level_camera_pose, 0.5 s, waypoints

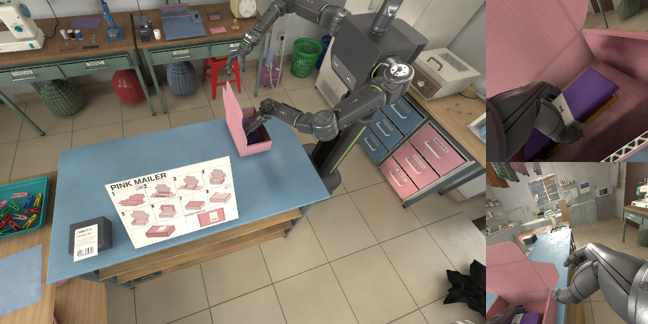R 1 721 996, 5 56 -83, -100 1 -6, 44, tips 13 11 104, 18 67 106, 4 67 105, -10 69 102, -23 70 92. L 82 940 783, 0 100 0, 95 0 32, 51, tips 13 -8 105, 17 -72 106, 3 -71 106, -11 -71 102, -23 -74 91. Base. Camera 1777, 5 84 54, 100 -6 0
R500680499505556417400501494044t500500500i500500500m500500500r500500500l500500500 L521735446500600500595500532051t500500500i500500500m500500500r500500500l500500500 B500500500

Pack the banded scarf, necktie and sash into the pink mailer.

R500680499505556418400501494044l500501500 L521734446500600500595500532054t500501500i500499500m500499500r500499500l500499500
